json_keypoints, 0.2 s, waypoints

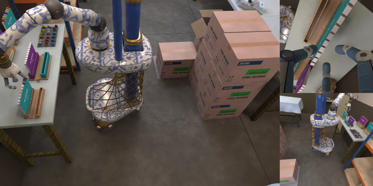R 509 355 949, -1 -2 -100, 100 1 -1, 42, tips 0 -29 147, 25 15 147, -25 15 146. Base. Camera -19 1178 1915, -12 -58 -80, -99 12 6
{"arm": {"points": [509.9, 356.5, 1068.6, 478.2, 354.4, 948.8, 540.0, 354.7, 948.4], "thumb": [0.0, -29.1, 146.8], "index": [24.6, 14.6, 146.6], "middle": [-25.0, 14.8, 146.3]}, "base": [0.0, 0.0, 0.000]}

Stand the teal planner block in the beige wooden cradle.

{"arm": {"points": [510.6, 374.0, 1052.6, 478.7, 372.4, 932.9, 539.9, 372.9, 932.3], "thumb": [0.0, -29.7, 146.8], "index": [25.0, 14.8, 146.7], "middle": [-25.0, 14.9, 146.2]}, "base": [-0.2, -0.2, 0.000]}
